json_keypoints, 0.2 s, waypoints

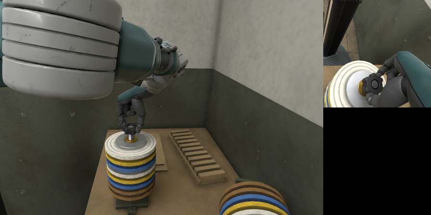R 336 -213 259, -1 0 -100, -50 86 0, 21, tips 16 22 124, 15 69 125, 6 46 62, -10 44 55, -22 42 50. Base. Camera 135 -718 527, 48 80 -36, 86 -50 4
{"arm": {"points": [337.4, -212.5, 379.1, 346.6, -230.4, 259.1, 326.2, -195.3, 259.2], "thumb": [16.4, 22.0, 124.3], "index": [14.7, 69.2, 125.3], "middle": [6.3, 45.9, 61.7], "ring": [-10.3, 43.6, 54.9], "little": [-22.1, 41.8, 50.2]}, "base": [0.0, 0.0, 0.000]}

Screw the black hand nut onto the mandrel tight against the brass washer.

{"arm": {"points": [337.8, -212.4, 375.5, 343.4, -223.8, 255.5, 330.5, -201.6, 255.5], "thumb": [16.4, 40.0, 120.3], "index": [17.3, 51.1, 120.5], "middle": [6.3, 44.9, 62.7], "ring": [-10.3, 43.6, 55.9], "little": [-22.1, 41.8, 51.2]}}
